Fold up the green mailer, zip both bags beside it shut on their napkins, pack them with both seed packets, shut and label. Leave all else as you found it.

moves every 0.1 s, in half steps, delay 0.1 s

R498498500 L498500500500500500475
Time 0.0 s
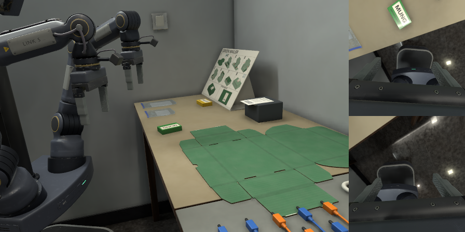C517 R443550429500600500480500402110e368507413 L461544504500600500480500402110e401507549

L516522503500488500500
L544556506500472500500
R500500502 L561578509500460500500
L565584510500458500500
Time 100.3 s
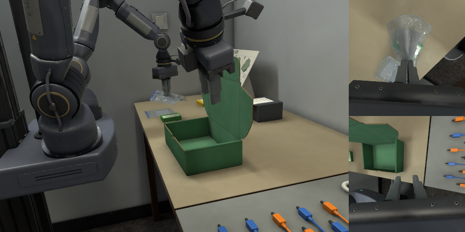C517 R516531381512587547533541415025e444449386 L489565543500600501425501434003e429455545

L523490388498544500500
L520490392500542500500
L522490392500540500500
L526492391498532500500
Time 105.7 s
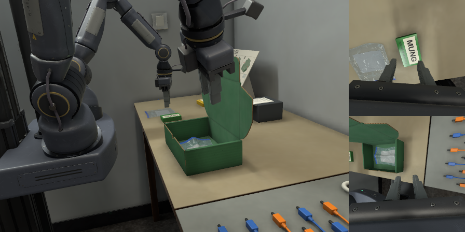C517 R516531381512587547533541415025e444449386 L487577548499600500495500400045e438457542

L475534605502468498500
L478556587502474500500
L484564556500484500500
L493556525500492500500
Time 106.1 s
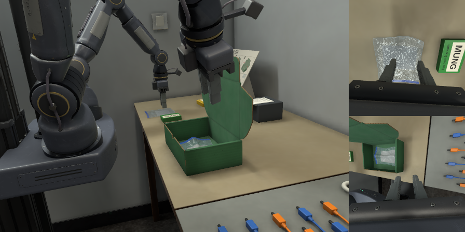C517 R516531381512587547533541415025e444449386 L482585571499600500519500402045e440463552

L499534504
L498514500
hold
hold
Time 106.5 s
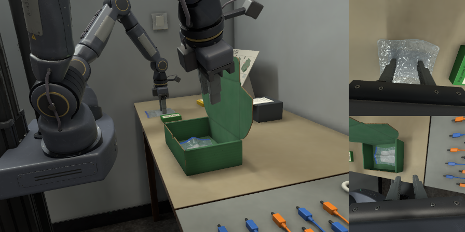C517 R516531381512587547533541415025e444449386 L481592575500600500522500403045e443468555

hold
L498512498502500500492
hold
hold
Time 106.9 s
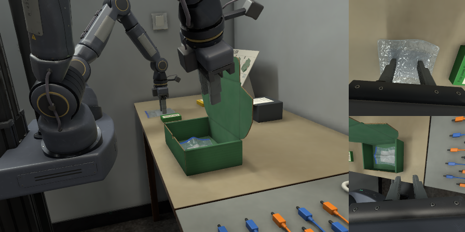C517 R516531381512587547533541415025e444449386 L481592575500600500522500403045e443468555

L496512499500500500492
L496512501
L496512501502500500492
hold
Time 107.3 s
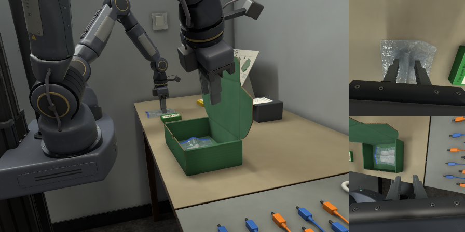C517 R516531381512587547533541415025e444449386 L481592575500600500523500403028e443468555

L496512499500500502492
hold
L496512499502500500492
hold
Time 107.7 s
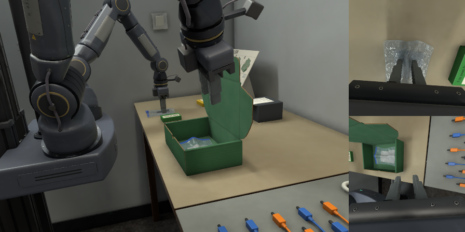C517 R516531381512587547533541415025e444449386 L481592575500600500523500403014e443468555

L494512499500502502495
hold
L496512501500500500497
hold
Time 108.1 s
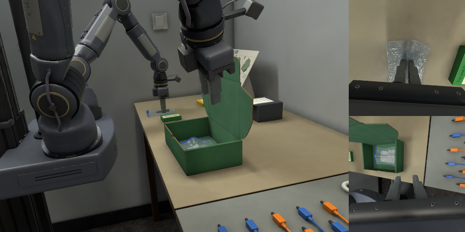C517 R516531381512587547533541415025e444449386 L481592575500600500522500402003e444468555

hold
L496492499
L496460499500500502497
L498430500
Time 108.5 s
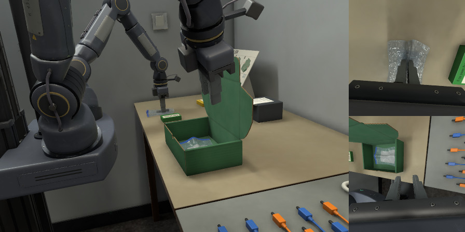C517 R516531381512587547533541415025e444449386 L481591575500600500522500403003e443467555

L496418497
L496438497
L498470500
hold
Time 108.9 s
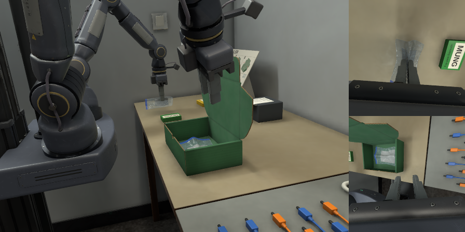C517 R516531381512587547533541415025e444449386 L481576574500600500522500403003e434460551

L500500500
hold
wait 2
L498502500
hold
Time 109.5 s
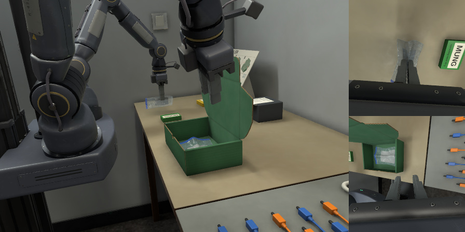C517 R516531381512587547533541415025e444449386 L481576574499600500522500403003e434460550

hold
hold
L507476463500526500500
L516456424500552500500
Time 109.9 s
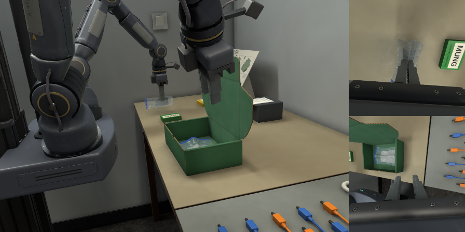C517 R516531381512587547533541415025e444449386 L481576574499600500520500402003e434460550

L520460400500566500500
L524476393500572500500
L525482387500578500500
L525482385500578500500
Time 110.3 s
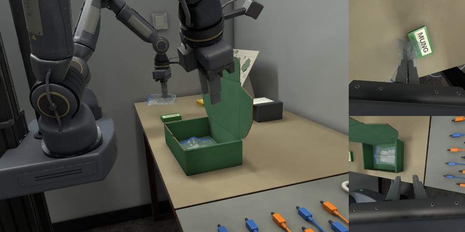C517 R516531381512587547533541415025e444449386 L486569552500600501469501405003e431455545

L525482385498578500500
L523484388498576502500
L525484387500576502500
L525484385500572500500
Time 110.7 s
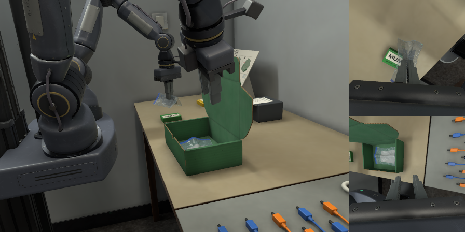C517 R516531381512587547533541415025e444449386 L492565527499600501421500439003e434455540

L527486387498558500500
L529490387498542500500
L529496389500522500500
L531498388500508500500
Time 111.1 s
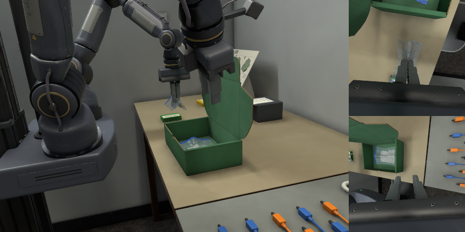C517 R516531381512587547533541415025e444449386 L499563502499600501404500474003e443457534

L531498388498502500500
L531500386
L533500388
L533500388
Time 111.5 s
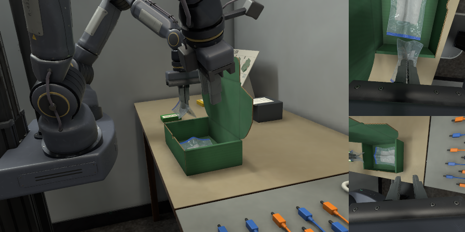C517 R516531381512587547533541415025e444449386 L506563477499600501403499475003e454461520

L530502390
L530510392
L527538407
L519568430
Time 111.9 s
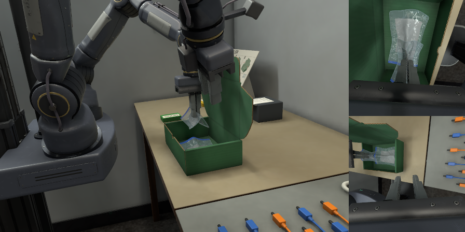C517 R516531381512587547533541415025e444449386 L513565453499600501403499475003e463469504

L511594463
L502604490
L499586504
L499558504
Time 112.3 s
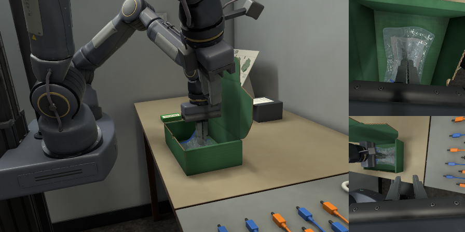C517 R516531381512587547533541415025e444449386 L515585445499600501403499475003e471481493

L497528504
L498510502
hold
L498498502
hold
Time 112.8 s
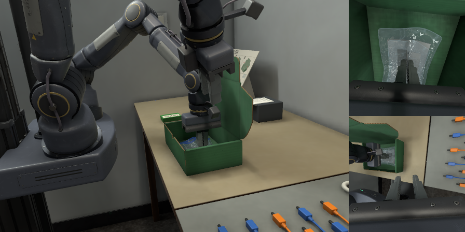C517 R516531381512587547533541415025e444449386 L516591445499600500403499475003e474485492

hold
L497498504
hold
hold
L498498502
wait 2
L498498502500500500540
L498498502500500500540
L498498500500500498540
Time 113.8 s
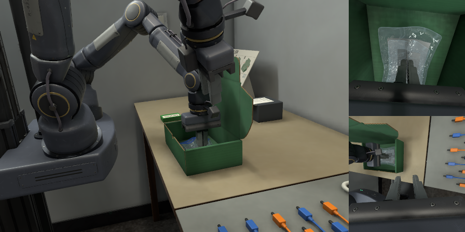C517 R516531381512587547533541415025e444449386 L515591446499600500403499475003e474485492

L498498500500502498540
L498498502500502500540
L498498502500500500540
L498500502500500500540
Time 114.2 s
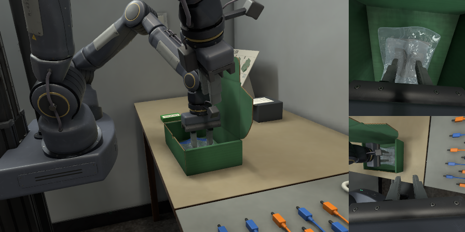C517 R516531381512587547533541415025e444449386 L515591446500600501403500476044e473485492

L498500502500500500540
L498500502500500500536
hold
hold
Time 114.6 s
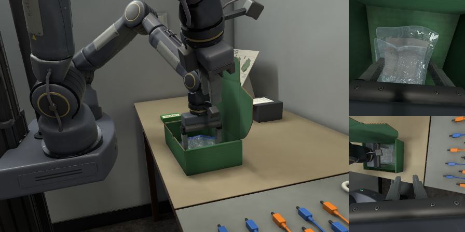C517 R516531381512587547533541415025e444449386 L515591446500600501403500476100e473485492

hold
L498470502
L498422500
L491392504498500500500
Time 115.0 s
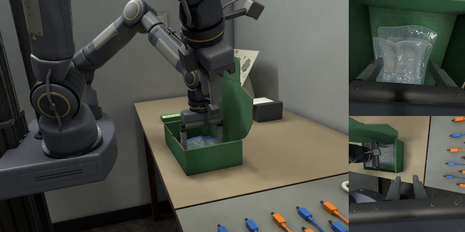C517 R516531381512587547533541415025e444449386 L515586446500600501403500476101e473483492

L481390517
L473422546494498499500
L469462582488498498500
L468488606486500497500
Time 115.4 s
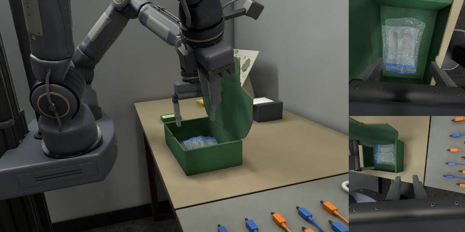C517 R516531381512587547533541415025e444449386 L511567452501600497403500475101e464470501

L469496614486500497500
L467500612486498497500
L467500614487498495500
L469498612487500495500
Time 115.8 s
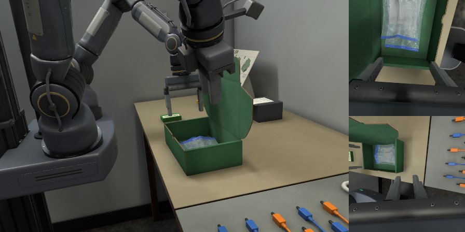C517 R516531381512587547533541415025e444449386 L505566477504599486403500474101e455462523

L468498616486500497500
L469502612486498497500
L471506615486498497500
L473514615488500498500
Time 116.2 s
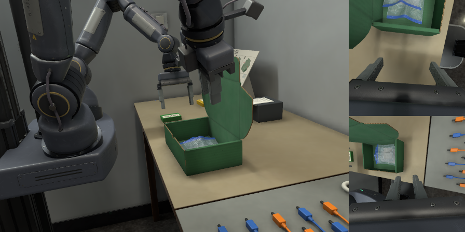C517 R516531381512587547533541415025e444449386 L498566502507597476404500474101e442460542

L477526612492500499500
L480538610494500499500
L482542607496500499500
L485548605496500499500
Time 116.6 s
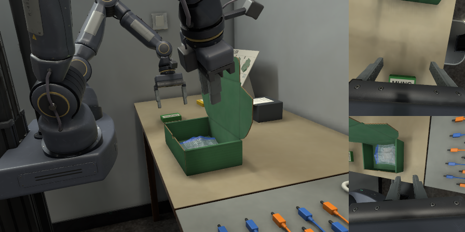C517 R516531381512587547533541415025e444449386 L494573526508595469404500474101e434463556

L486556597
L487548569498500498500
L492522531
hold
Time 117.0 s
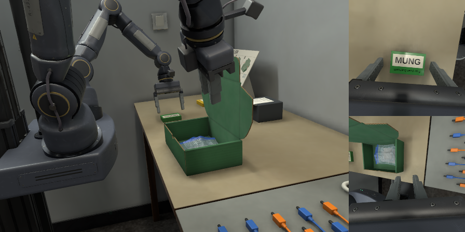C517 R516531382512587547533541415025e444449386 L491583544509594467404500474101e432471566

hold
hold
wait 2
L500498498
hold
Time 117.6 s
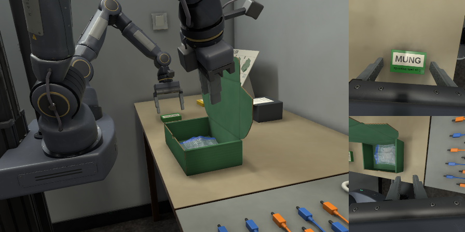C517 R516531381512587547533541415025e444449386 L491583544509594467404500474101e432471567

hold
L498500500
hold
L498502500500498500510
L496514499
L494526499
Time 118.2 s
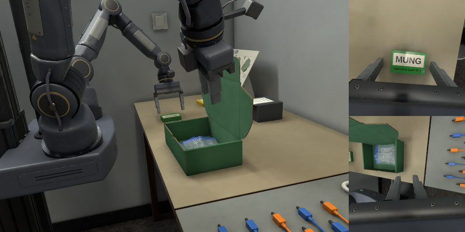C517 R516531381512587547533541415025e444449386 L491584544509594468404500473101e432471567

L494534499
L496530499
L496520499
L498506500500500500500
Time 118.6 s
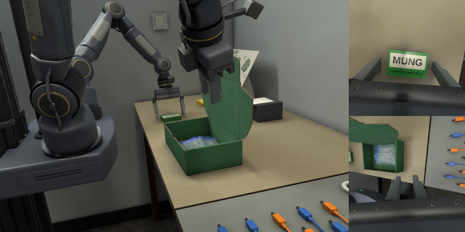C517 R516531381512587547533541415025e444449386 L491590543509594467404500473110e435475568

hold
L498498500
hold
hold
L498498500500500500492
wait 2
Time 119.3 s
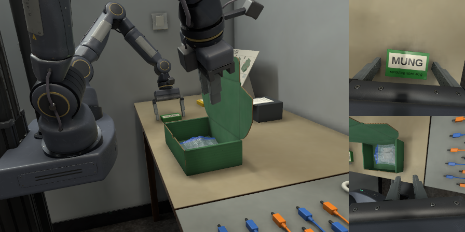C517 R516531381512587547533541415025e444449386 L490591543509594467404500473110e436475569

hold
L498498500500500500492
hold
L498500500500500500492
